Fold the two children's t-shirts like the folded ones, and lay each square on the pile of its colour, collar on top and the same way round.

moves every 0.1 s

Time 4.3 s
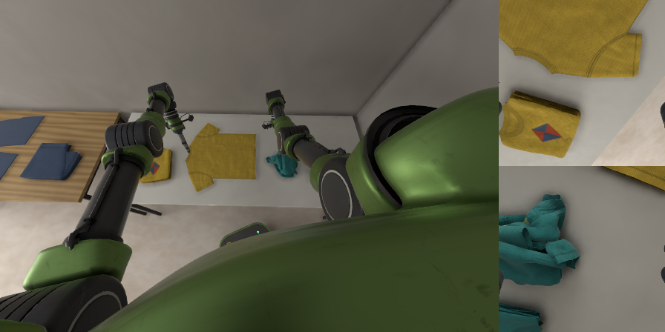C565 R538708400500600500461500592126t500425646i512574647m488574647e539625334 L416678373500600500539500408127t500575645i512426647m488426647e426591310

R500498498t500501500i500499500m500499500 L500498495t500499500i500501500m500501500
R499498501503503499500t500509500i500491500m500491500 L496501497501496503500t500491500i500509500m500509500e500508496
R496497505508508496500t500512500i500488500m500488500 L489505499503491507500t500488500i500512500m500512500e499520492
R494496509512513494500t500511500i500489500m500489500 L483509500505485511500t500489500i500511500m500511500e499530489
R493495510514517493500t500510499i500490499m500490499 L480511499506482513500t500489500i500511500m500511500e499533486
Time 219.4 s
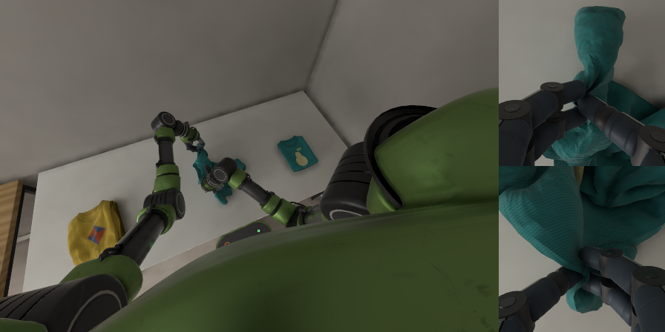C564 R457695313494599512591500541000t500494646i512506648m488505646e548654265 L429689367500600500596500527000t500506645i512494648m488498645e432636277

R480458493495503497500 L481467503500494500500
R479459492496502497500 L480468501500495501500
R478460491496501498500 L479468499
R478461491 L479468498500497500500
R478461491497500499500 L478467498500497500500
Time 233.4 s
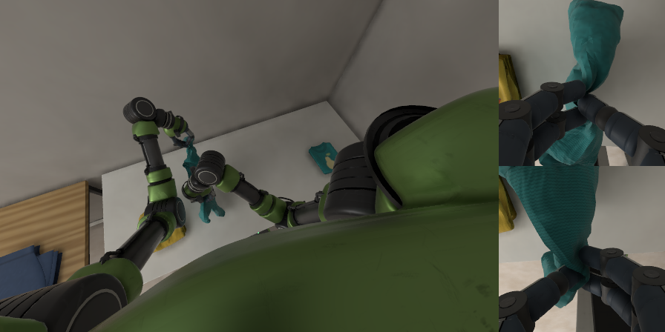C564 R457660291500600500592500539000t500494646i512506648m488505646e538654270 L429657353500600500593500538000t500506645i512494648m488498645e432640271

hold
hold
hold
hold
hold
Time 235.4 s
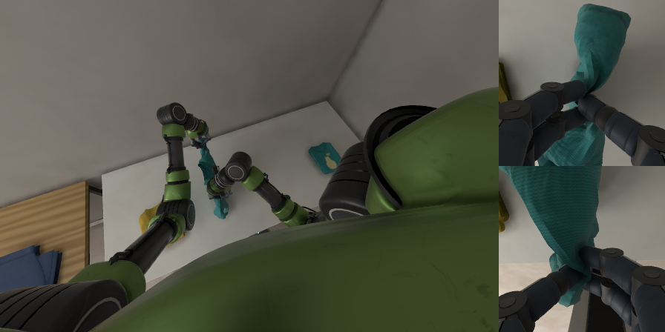C564 R471672297489599495592512539000t500494646i512506648m488505646e556653259 L443669359487599501592512537000t500506645i512494648m488498645e440641271

R530519511498500505500 L531519512500500507500
R529521510498500506500 L529521511500500507500
R527523509498500506500 L527523511499500506500
R525525508498500506500 L526526510499500506500
R523526508498500506500 L525527509499500506500
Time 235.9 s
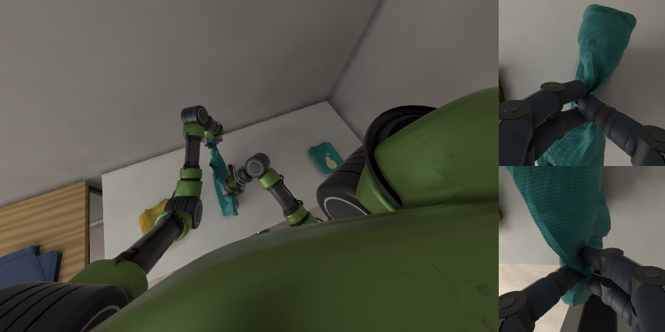C564 R482681301481598492590521538000t500494646i512506648m488505646e561651247 L454678364478597500590521537000t500506645i512494648m488498645e446640274

R523527508498500506500 L524528509499500506500
R523527508497500506500 L524527509499500506500
R523527508497500506500 L524528509499500506500
R523527508498500505500 L524528509499500506500
R522529508498500505500 L523529509500500506500
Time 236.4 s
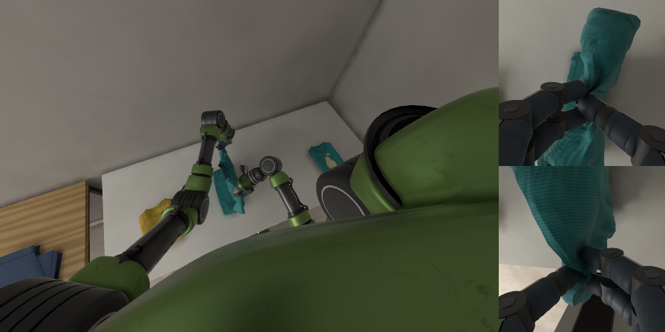C564 R490690305473596489588529537000t500494646i512506648m488505646e558649240 L463688368470595498588529537000t500506645i512494648m488498645e452637278

R521530507498500504500 L521530508500500505500
R520530507498500504500 L520530508501500505500
R519530506499500503500 L519531507501500504500
R519530506499500503500 L519531507501500504500
R518529506499500503500 L518530507501500504500
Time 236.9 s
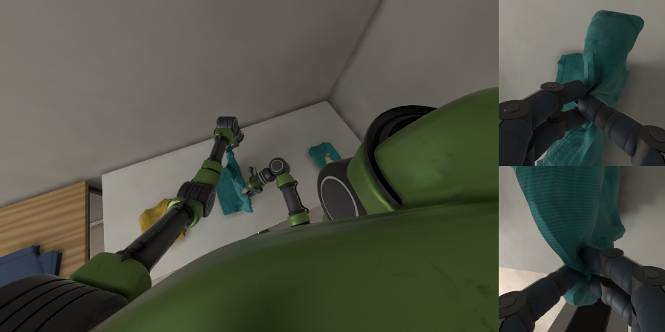C564 R499703308467593486586536536000t500494646i512506648m488505646e552649238 L472702372463593498586536537000t500506645i512494648m488498645e458631283

R514521504 L513521504
L507511502
hold
hold
hold
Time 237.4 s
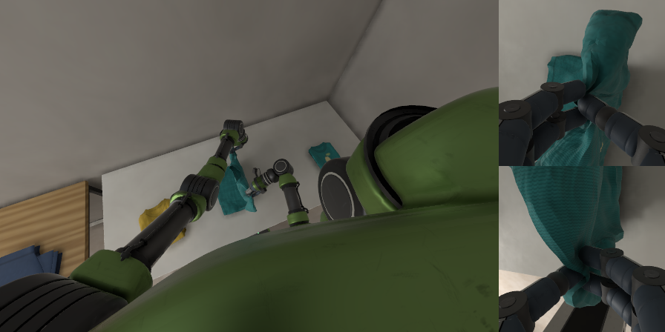C564 R502709309465593485585538536000t500494646i512506648m488505646e550650239 L475707373460592498585538537000t500506645i512494648m488498645e460628287

hold
hold
R499500499
R499500500 L499499499
hold
L498499498
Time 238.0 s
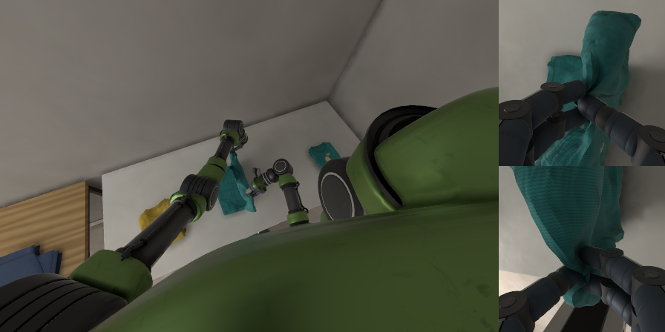C564 R502709310465593485585538536000t500494646i512506648m488505646e550650240 L475707373460592498585537537000t500506645i512494648m488498645e460628287

hold
L499499498
hold
hold
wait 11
B500492500
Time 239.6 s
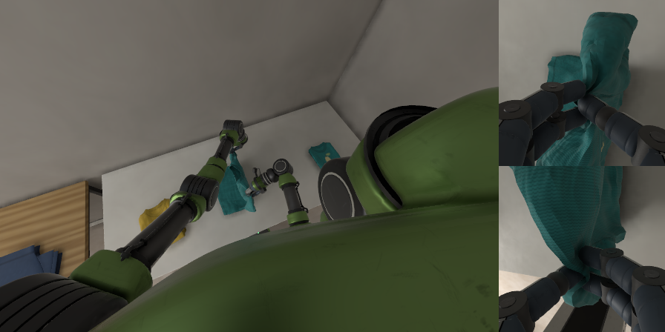C564 R502709310465593485585538536000t500494646i512506648m488505646e550650240 L475707373460592498585537537000t500506645i512494648m488498645e460628287

B500479500
B500465500
B500455500
B500450500
B500450500
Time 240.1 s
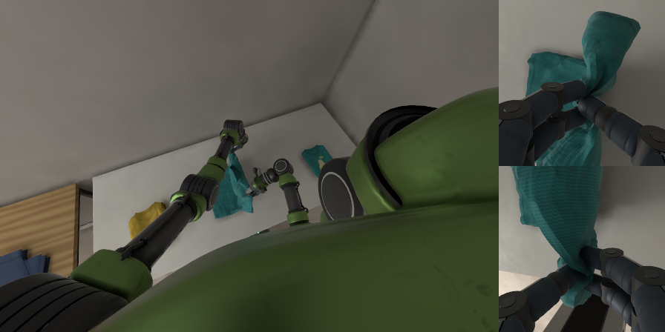C564 R503709310466593486585537536000t500494646i512506648m488505646e551650240 L476707374461592498585537537000t500506645i512494648m488498645e462628287

L500499499500500501500 B500457500
R496499497 B500469500
B500485500
L493498495500500499500
hold
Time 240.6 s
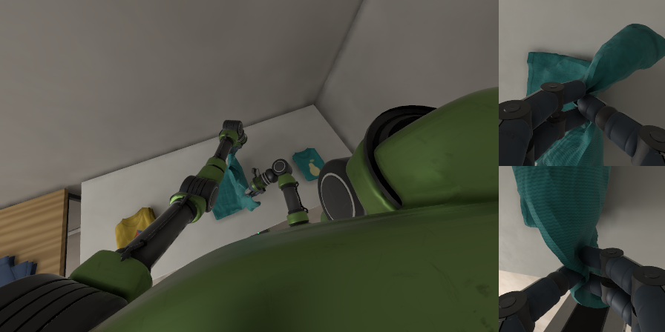C565 R500709309465593485585538536000t500494646i512506648m488505646e548650238 L473707372459591498585538537000t500506645i512494648m488498645e457628285

hold
L502499500
hold
hold
hold
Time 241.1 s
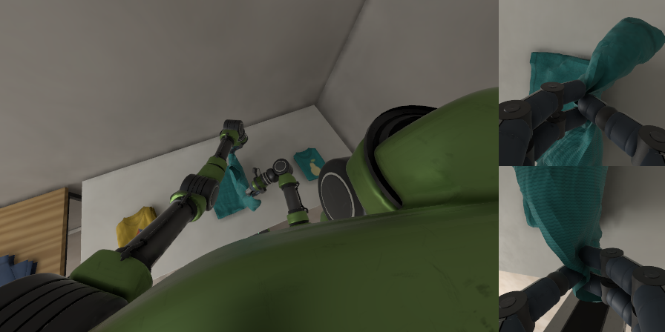C564 R502709310465593485585538536000t500494646i512506648m488505646e550650240 L475707373460592498585538537000t500506645i512494648m488498645e460628287

hold
hold
hold
hold
hold
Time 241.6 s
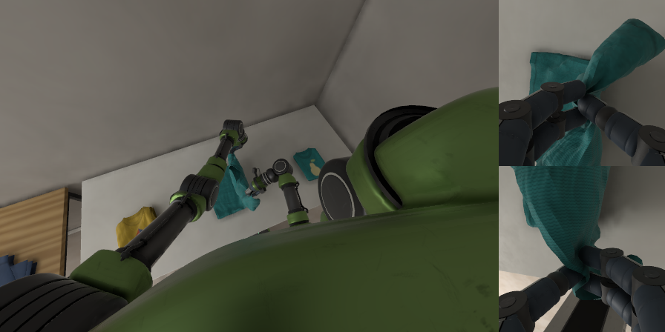C564 R502709310466593485585537536000t500494646i512506648m488505646e550650240 L475707373460592498585538537000t500506645i512494648m488498645e461628287

hold
hold
hold
R499500498 L499500498
R499505498e500506501 L499504498e500505501
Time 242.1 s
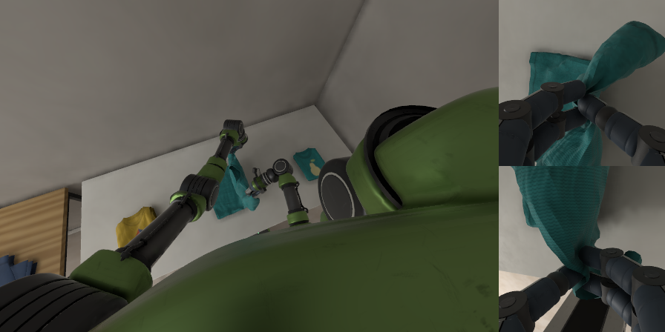C564 R502709310465593485585538536000t500494646i512506648m488505646e550650240 L475707373460592498585538537000t500506645i512494648m488498645e460628287

R499513498e500513501 L499512498e500512501
R500522499e500521501 L499522499e500519502
R500530499e500526502 L500530499e500523503
R500532499e500529502 L500532499e500525503
R500532499e500529501 L500532499e500526502
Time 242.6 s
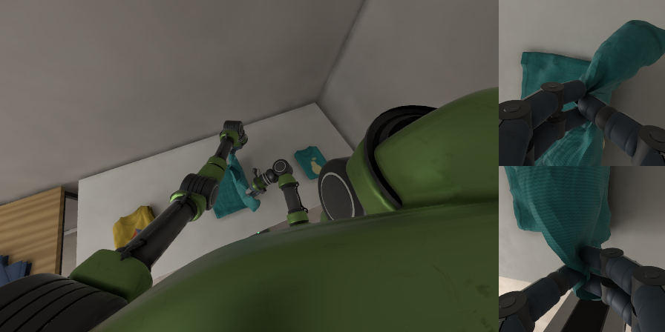C564 R502710310465593485585538536000t500494646i512506648m488505646e550650240 L475709373460592498585538537000t500506645i512494648m488498645e461627287

R499529499e500529501 L499528499e500527501
R499527499e500528501 L499526499e500528501
R499527499e500529501 L499527498e500528501
R500527499e500529501 L500527498e500528501
R500526499e500529500 L500527499e500528501
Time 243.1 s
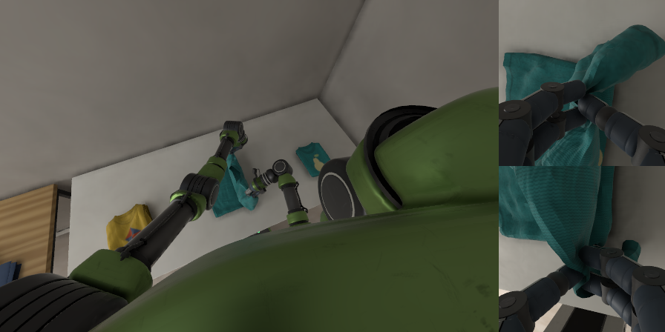C564 R502711310465593485585538536000t500494646i512506648m488505646e550650240 L475709373460592498585538537000t500506645i512494648m488498645e461627288

R500522499e500529500 L500522499e499530499
R500515498e500522499 L499514499e499524499
hold
R499502498
hold
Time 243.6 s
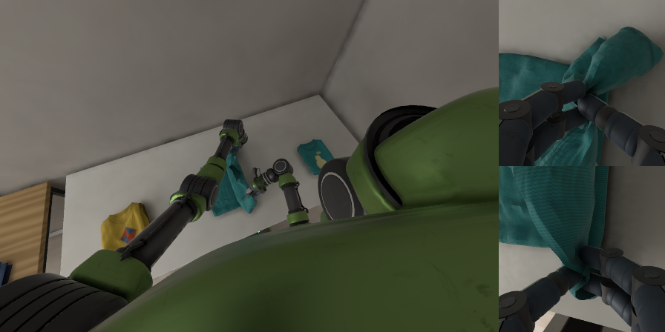C564 R502709309465593485585538536000t500494646i512506648m488505646e550650239 L475707373460592498585538537000t500506645i512494648m488498645e460628287

hold
hold
hold
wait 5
B500497500
B500488500
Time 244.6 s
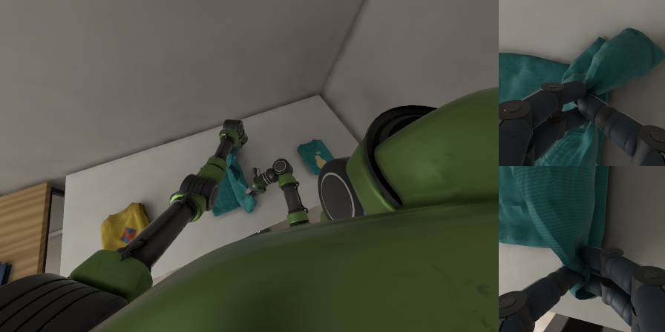C564 R502709310465593485585537536000t500494646i512506648m488505646e550650240 L475707373460592498585538537000t500506645i512494648m488498645e461628287

B500474500
B500460500
B500450500
B500446500
B500447500
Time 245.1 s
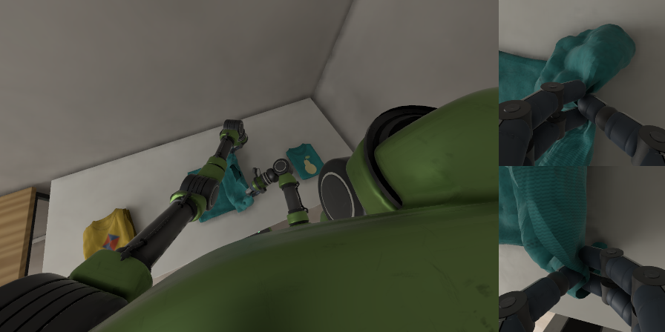C565 R501709310465593485585538536000t500494646i512506648m488505646e546650238 L474707373460592498585538537000t500506645i512494648m488498645e457627286

B500454500
B500465500
B500479500
R496499497
hold
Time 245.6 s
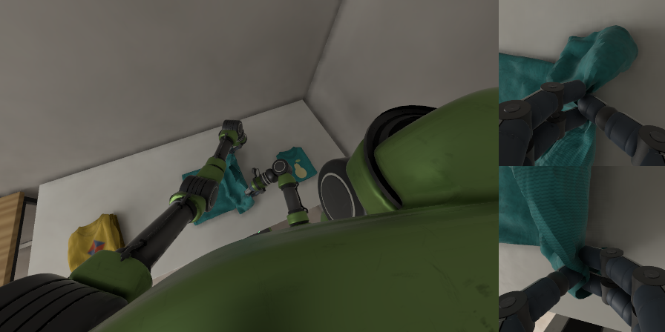C565 R500709309465593485585538536000t500494646i512506648m488505646e549650239 L473707373460592498585538537000t500506645i512494648m488498645e459628286

hold
hold
hold
hold
hold
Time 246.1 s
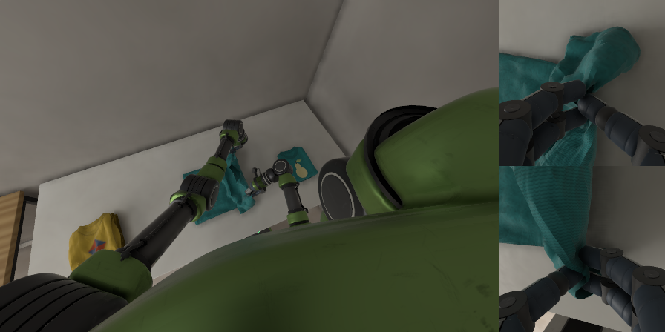C564 R502709310465593485585538536000t500494646i512506648m488505646e550650240 L475707373460592498585538537000t500506645i512494648m488498645e461628287

hold
hold
hold
hold
hold
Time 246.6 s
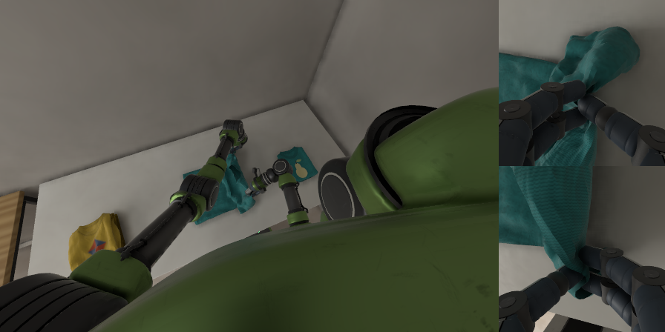C564 R502709310465593485585537536000t500494646i512506648m488505646e550650240 L475707373460592498585538537000t500506645i512494648m488498645e461628287

hold
hold
hold
B500499500
R497499498 L498499498 B500498500
R496499497 L496499497 B500496500
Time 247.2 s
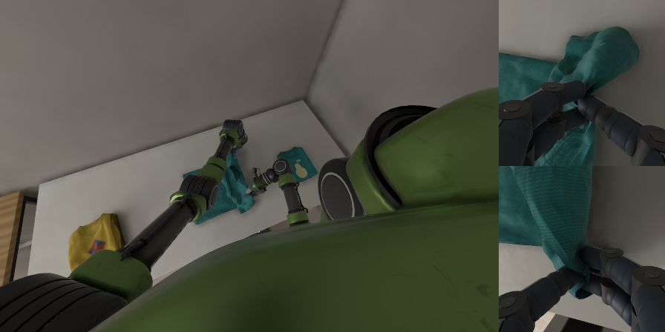C564 R502709310465593485585537536000t500494646i512506648m488505646e550650240 L475707373460592498585538537000t500506645i512494648m488498645e461628287

R495500496 L495499496 B500495500
R493500496 L493499495 B500494500
R492500495 L492499495 B500492500
R489499494 L489499495 B501491500
R488499493 L488500494 B501490500
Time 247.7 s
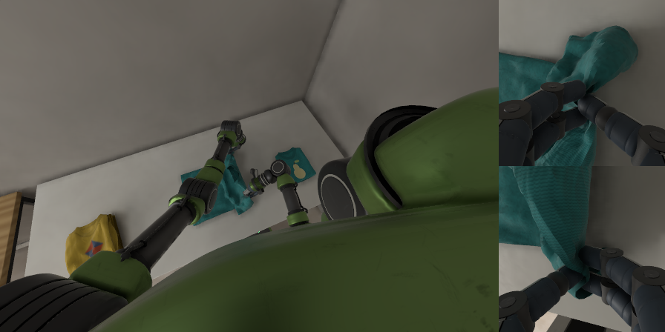C564 R499709308466593485585537536000t500494646i512506648m488505646e552650240 L472707372460592498585538537000t500506645i512494648m488498645e459630285

R487499493 L487500493 B500489500
R485500493 L485499492 B500487500
R485499492 L484498491 B500486500
R484499491 L484499491 B501485500
R483499491 L482499491 B500485500
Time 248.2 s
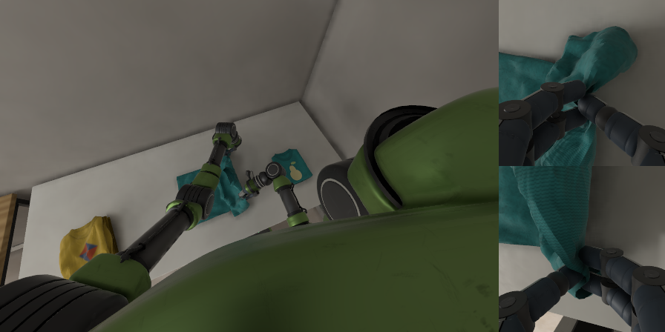C564 R493709306466593485585537536000t500494646i512506648m488505646e555649240 L466707370460592498585538537000t500506645i512494648m488498645e456634281

R481500490 L481500491 B501484501
R480500490 L480499490 B500484501
R480500489 L480499490 B501483500
R480500489 L480499489 B500483500
R480499489 L479499489 B501482500
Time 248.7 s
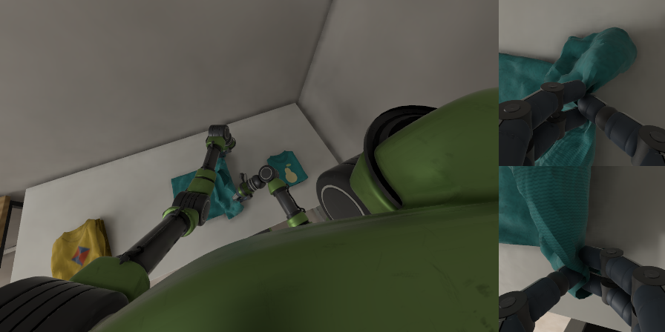C564 R486709302466593485585537536000t500494646i512506648m488505646e559649241 L459707366460592498585538537000t500506645i512494648m488498645e452638276

R479499490 L479500489 B500482500
R479499490 L479499490 B501482500
R479500490 L479500489 B500482500
R479500489 L479499490 B501483500
R479499489 L479500489 B500483500
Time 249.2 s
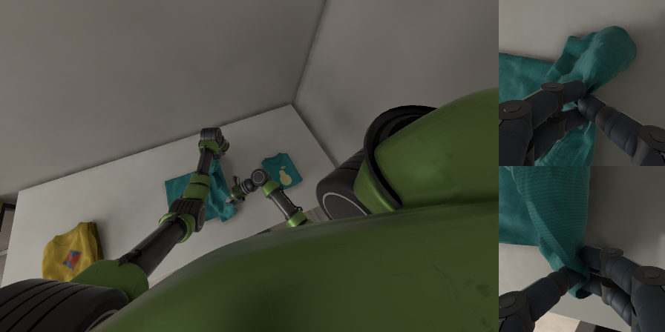C564 R477709298466593485586537536000t500494646i512506648m488505646e562650244 L450707362460592498585538537000t500506645i512494648m488498645e449641271

R480499489 L480499490 B501484501
R480499490 L481499490 B500484501
R482499491 L482499490 B501485500
R483499492 L483499491 B500485500
R484499491 L484499492 B501487500
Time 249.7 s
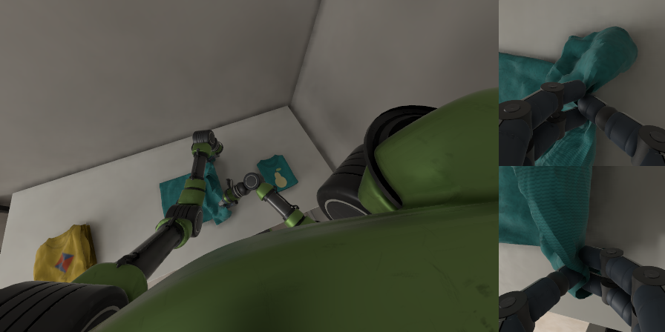C564 R470709295466593486585537536000t500494646i512506648m488505646e564650248 L443707359460592498585538537000t500506645i512494648m488498645e446643267

R485500492 L485500492 B500488500
R486500492 L486499493 B500489500
R487500493 L487499493 B500490500
R489499494 L489499494 B501491500
R491499495 L490500494 B501493500
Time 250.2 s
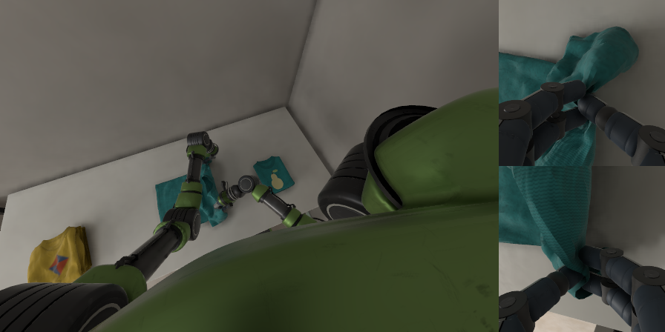C564 R465709293466593485585537536000t500494646i512506648m488505646e564651251 L438707357460592498585538537000t500506645i512494648m488498645e444645265

R492499496 L492500496 B500494500
R494500496 L494499496 B500495500
R495500496 L496499497
hold
L498499499
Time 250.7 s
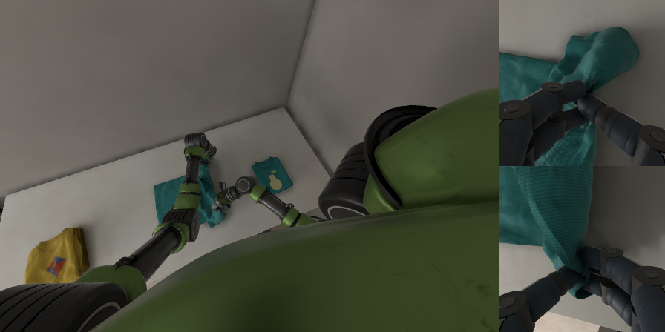C564 R462709291465593485585537536000t500494646i512506648m488505646e563651253 L435707355460592498585538537000t500506645i512494648m488498645e443645263

hold
L499499499
hold
hold
hold
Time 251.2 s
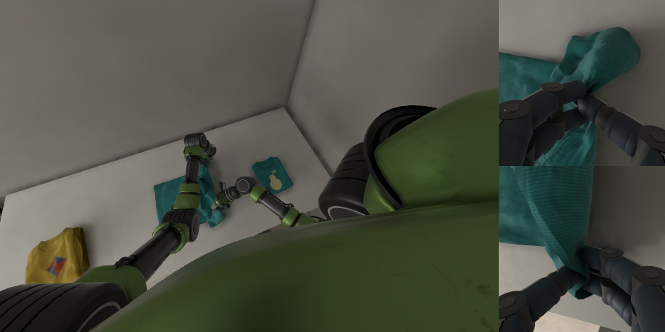C564 R462709291465593485585537536000t500494646i512506648m488505646e563651253 L435707355460592498585538537000t500506645i512494648m488498645e443645264

R507502501499500502500 L506503502500500502500
R513506504499500503500 L513507505499500503500
R519509506498500504500 L519510508498500504500
R521509507498500505500 L521511509498500505500
R522509507498500505500 L521512509498500505500
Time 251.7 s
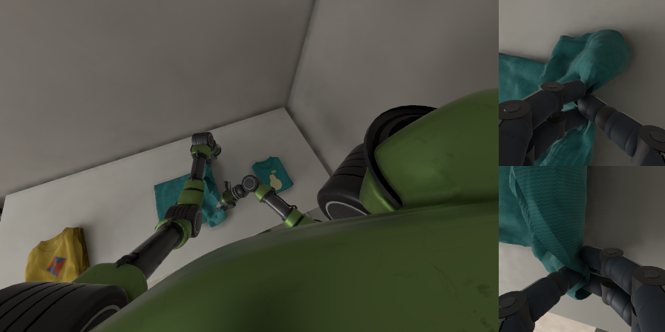C564 R468712294461591484584542535000t500494646i512506648m488505646e564651249 L440710358456590496583542536000t500506645i512494648m488498645e446643267

R521510506498500505500 L521512509498500505500
R520513505498500505500 L519514508498500505500
R518515505498500505500 L518516507498500505500
R516517505498500506500 L516518506498500505500
R516518505498500506500 L516519506498500505500
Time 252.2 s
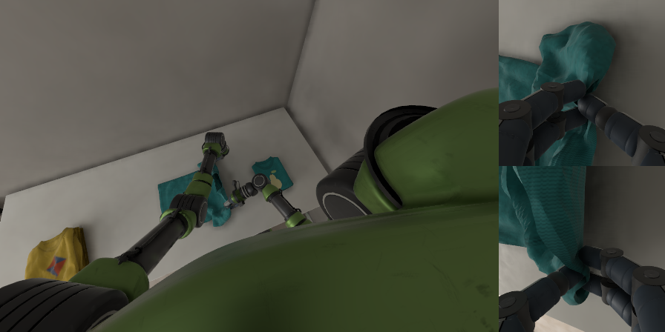C564 R474716296455587481581549534000t500494646i512506648m488505646e561650245 L447716361450586493580549535000t500506645i512494648m488498645e450639275

R516518505498500506500 L515519507498500505500
R515517505498500505500 L515518507499500505500
R511512503 L510513505499500504500
R506507501
hold
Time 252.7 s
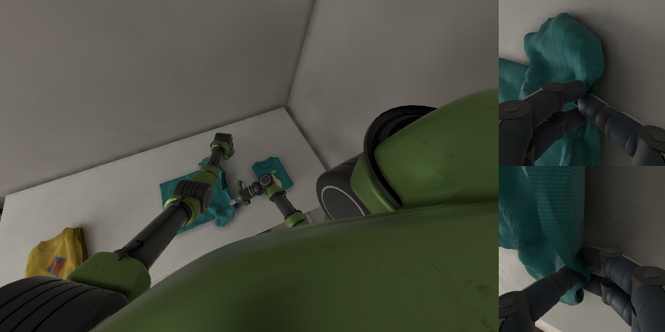C564 R479722297450584479577555533000t500495646i512506648m488505646e557651244 L452723363445583491576555534000t500506645i512494648m488498645e455631284

hold
hold
hold
L500499499
hold
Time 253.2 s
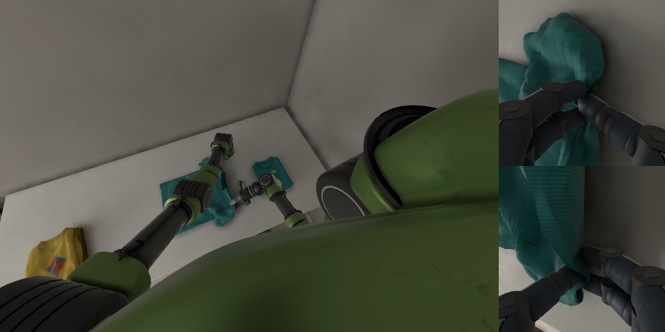C564 R479722297450584479577554533000t500495646i512506648m488505646e557651244 L452723363445583491577555534000t500506645i512494648m488498645e455631285

hold
R500500499 L501499499
R503503500 L503502500
R506506501 L506505501
R508508503 L508508502
